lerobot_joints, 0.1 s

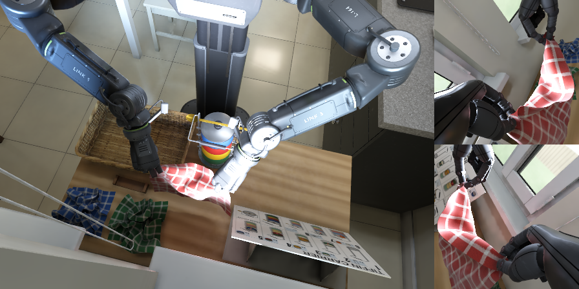R joints 95 34 -114 104 52 -42 61, 546 -50 325, 4 2 -100, 86 51 4, 0, tips 16 40 102, 20 50 106, 5 43 104, -8 36 47, -18 35 43. L joints 98 46 -119 107 56 -35 50, 547 134 325, 4 -2 -100, -85 52 -5, 0, tips 13 -36 103, 20 -47 105, 5 -46 105, -8 -36 47, -18 -35 43. Torso joints 866. Base. Camera 784 140 1069, -42 -5 -91, -22 98 4
{"right_j1.pos": 95.0, "right_j2.pos": 33.7, "right_j3.pos": -114.2, "right_j4.pos": 104.4, "right_j5.pos": 51.6, "right_j6.pos": -41.9, "right_j7.pos": 61.4, "right_grip.pos": 0, "right_thumb_x.pos": 16.0, "right_thumb_y.pos": 39.6, "right_thumb_z.pos": 102.5, "right_index_x.pos": 20.2, "right_index_y.pos": 49.8, "right_index_z.pos": 106.1, "right_middle_x.pos": 5.1, "right_middle_y.pos": 43.3, "right_middle_z.pos": 103.8, "right_ring_x.pos": -8.4, "right_ring_y.pos": 35.7, "right_ring_z.pos": 46.8, "right_little_x.pos": -18.2, "right_little_y.pos": 34.7, "right_little_z.pos": 42.7, "left_j1.pos": 98.1, "left_j2.pos": 46.4, "left_j3.pos": -118.6, "left_j4.pos": 107.2, "left_j5.pos": 56.1, "left_j6.pos": -35.1, "left_j7.pos": 50.0, "left_grip.pos": 0, "left_thumb_x.pos": 13.4, "left_thumb_y.pos": -36.0, "left_thumb_z.pos": 102.9, "left_index_x.pos": 19.5, "left_index_y.pos": -47.0, "left_index_z.pos": 104.9, "left_middle_x.pos": 4.6, "left_middle_y.pos": -45.5, "left_middle_z.pos": 104.6, "left_ring_x.pos": -8.5, "left_ring_y.pos": -36.1, "left_ring_z.pos": 47.3, "left_little_x.pos": -18.1, "left_little_y.pos": -34.8, "left_little_z.pos": 43.2, "t1.pos": 865.9, "forward.pos": 0.0, "left.pos": 0.0, "turn_left.pos": 0.0}

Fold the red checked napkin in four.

{"right_j1.pos": 98.5, "right_j2.pos": 35.6, "right_j3.pos": -113.8, "right_j4.pos": 109.5, "right_j5.pos": 51.8, "right_j6.pos": -43.3, "right_j7.pos": 62.8, "right_grip.pos": 0, "right_thumb_x.pos": 14.0, "right_thumb_y.pos": 44.6, "right_thumb_z.pos": 100.5, "right_index_x.pos": 18.4, "right_index_y.pos": 41.3, "right_index_z.pos": 103.0, "right_middle_x.pos": 5.1, "right_middle_y.pos": 41.4, "right_middle_z.pos": 102.8, "right_ring_x.pos": -8.9, "right_ring_y.pos": 35.1, "right_ring_z.pos": 47.3, "right_little_x.pos": -17.8, "right_little_y.pos": 34.7, "right_little_z.pos": 42.6, "left_j1.pos": 102.3, "left_j2.pos": 50.6, "left_j3.pos": -119.2, "left_j4.pos": 112.2, "left_j5.pos": 58.3, "left_j6.pos": -35.4, "left_j7.pos": 47.8, "left_grip.pos": 0, "left_thumb_x.pos": 13.6, "left_thumb_y.pos": -43.2, "left_thumb_z.pos": 100.3, "left_index_x.pos": 18.7, "left_index_y.pos": -42.4, "left_index_z.pos": 103.3, "left_middle_x.pos": 4.5, "left_middle_y.pos": -41.2, "left_middle_z.pos": 102.6, "left_ring_x.pos": -8.8, "left_ring_y.pos": -36.0, "left_ring_z.pos": 46.9, "left_little_x.pos": -17.7, "left_little_y.pos": -34.8, "left_little_z.pos": 43.3, "t1.pos": 864.8, "forward.pos": 0.0, "left.pos": 0.0, "turn_left.pos": 0.0}
